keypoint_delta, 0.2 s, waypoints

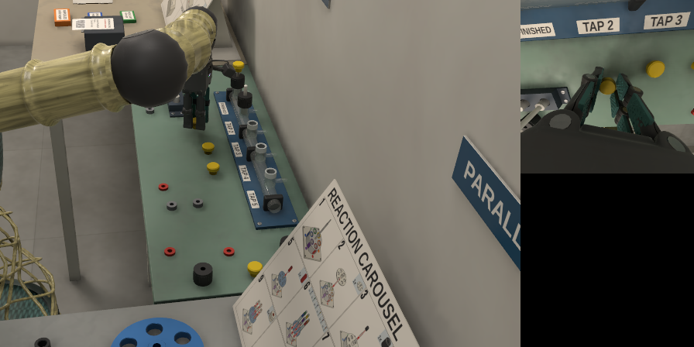R -97 835 1394, -1 100 0, -15 0 -99, 24. Camera 881, 4 58 82, 100 -7 0

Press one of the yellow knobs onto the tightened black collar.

R513456503496501477506501523
